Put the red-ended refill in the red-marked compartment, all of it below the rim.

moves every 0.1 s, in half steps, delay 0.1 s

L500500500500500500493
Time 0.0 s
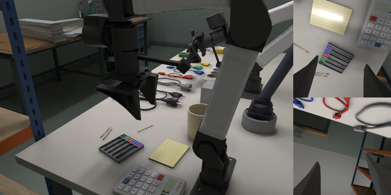C525 R544580533419542542479546414075 L499571383501600501452501412075

L501504512500492504500
L500508528499482512492
L500512544498472518500
L502516550498468522493
L502518552498466524500
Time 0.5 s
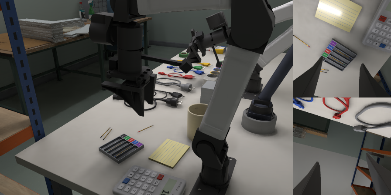C525 R544580533419542542479546414075 L499573389493600500464497407054

L501520554498464524494
L502522552498464524500
L504526550498464524493
L504530549498464524500
L504532549496464522493
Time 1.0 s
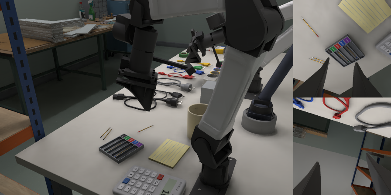C525 R544580533419542542479546414075 L500579403473596492498491400041

L502534546496466522500
L500536544496466522493
L500536542498464524500
L502538542498464524493
L503540540498464524500
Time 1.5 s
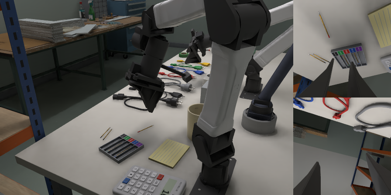C525 R544580533419542542479546414075 L500586413461590481526492404020

L501544538496464522500
L499544534496466522500
L499544532498468522500
L502540526500472522500
L502536520498476518500
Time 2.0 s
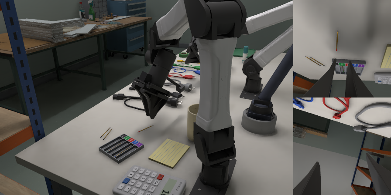C525 R544580533419542542479546414075 L501598422452581466556498417020

L501526512499484512500
hold
L500502502500498502500
hold
hold
L490508497
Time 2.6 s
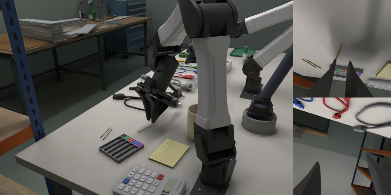C525 R544580533419542542479546414075 L501601423451578462562500421020

L477518492498504500500
L471528490498506500500
L471532488498506500500
L481532490
L490530495
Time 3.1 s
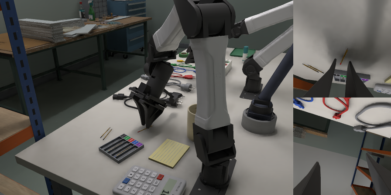C525 R544580533419542542479546414075 L495606422450578464559500419020

L498524498
hold
hold
L496524496498498502480
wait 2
L492524505506498502500
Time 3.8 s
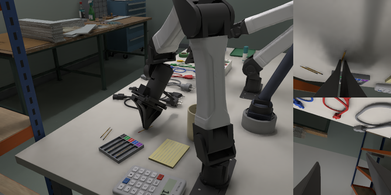C525 R544580533419542542479546414075 L496606421449578462558498418001

L492520505
L488502501504494502500
L483482493504492502500
L472462474504490502500
L460450452506490502500
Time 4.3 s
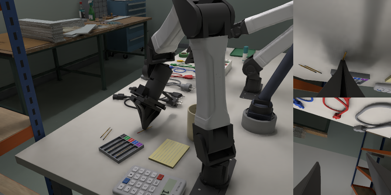C525 R544580533419542542479546414075 L494605418451578461560498420001

L444458427504488502500
L438476406502488502500
L444498407498490500500
L457510420498492500500
L467518441498492500500
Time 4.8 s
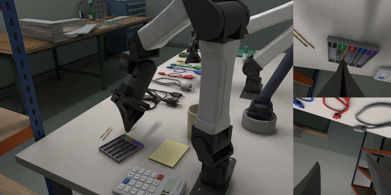C525 R544580533419542542479546414075 L481599400454578458568500427001

L477516460
L486508479500498500500
hold
hold
L500500498
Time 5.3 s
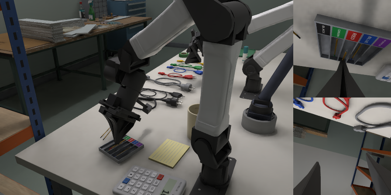C525 R544580533419542542479546414075 L477602393455578456570500429001

L502504498498500498500
L502506500496502496500
L502506498496502496500
L500504500496502496500
hold
hold
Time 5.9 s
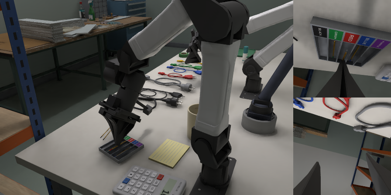C525 R544580533419542542479546414075 L478603393457578455569496428001

hold
L500506500
L500514502
L502520502
L504522500
L504516500
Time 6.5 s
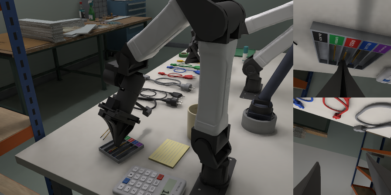C525 R544580533419542542479546414075 L477605393457578454569496428001

hold
hold
L500504500500500500510
L500504500500500500506
L502502502
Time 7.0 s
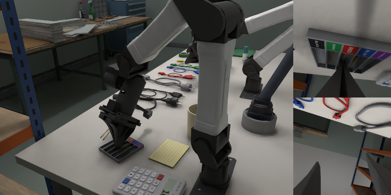C525 R544580533419542542479546414075 L478606393457578454569496428007

L502492502
L502478500
L504458504502500498500
L509442511506500499527
L522438526508500497500
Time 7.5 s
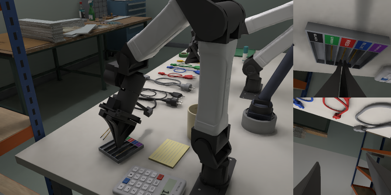C525 R544580533419542542479546414075 L478602393458578454569494428003

L535442539508500495540
L540458544509500493535
L537472537507500493500
L524484524504500496500
hold
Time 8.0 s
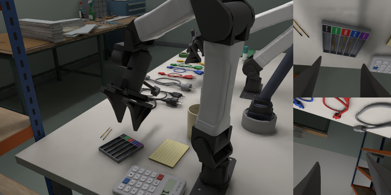C525 R544580533419542542479546414075 L486591401462583459568496427065

hold
hold
hold
hold
hold
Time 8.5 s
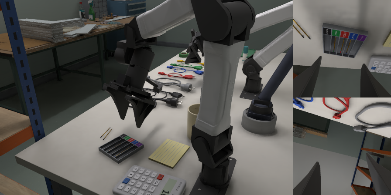C525 R544580533419542542479546414075 L487590402461583459568496427065

hold
hold
hold
hold
hold
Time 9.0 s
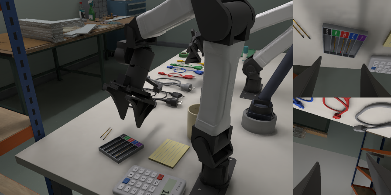C525 R544580533419542542479546414075 L487590402461583459568496427065

done
